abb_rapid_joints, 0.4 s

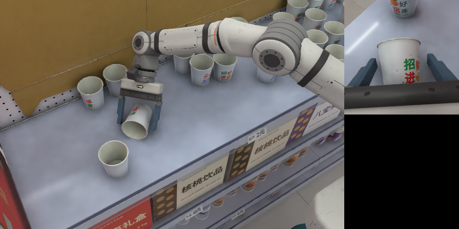R joints -28 66 52 40 80 60, 598 441 32, -47 47 -75, 71 70 -1, 92. Torso joints 588. Camera 16 679 833, 54 -33 -78, -52 -85 0
MoveAbsJ [-27.7,65.8,51.8,40.0,80.2,59.6], vmax, fine, tool0;
g_MoveTo 92.1;
Set_torso [587.7];

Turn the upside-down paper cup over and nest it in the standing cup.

MoveAbsJ [-33.9,58.9,59.3,21.9,67.6,69.4], vmax, fine, tool0;
